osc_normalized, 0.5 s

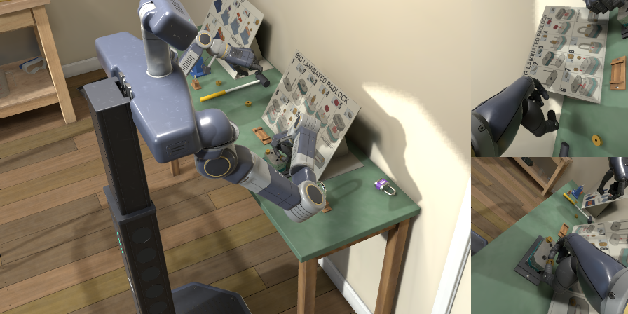R 428 75 58, 0 0 -100, -9 100 0, 3, tips 18 34 107, 19 59 109, 6 45 70, -10 42 62, -22 40 56. L 495 426 183, 49 13 -86, -64 73 -25, 14, tips 17 -26 106, 17 -68 108, 7 -43 74, -10 -40 66, -22 -39 59. Base. Camera -299 -1254 1346, 30 71 -64, 90 -42 -5

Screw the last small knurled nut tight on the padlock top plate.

[0.000, 0.000, 0.000, 0.000, 0.000, 0.000, 0.82, -0.036, -0.065, 0.019, 0.015, 0.075, 0.022, 0.000, 0.000, 0.000, 0.000, 0.000, 0.000, 0.000, 0.000, 0.000, 0.000, 0.000, 0.000, 0.000, 0.000, 0.000, 0.69, 0.000, 0.000, 0.000, 0.000, 0.000, 0.000, 0.000, 0.000, 0.000, 0.000, 0.000, 0.000, 0.000, 0.000, 0.000, 0.000, 0.000, 0.000]
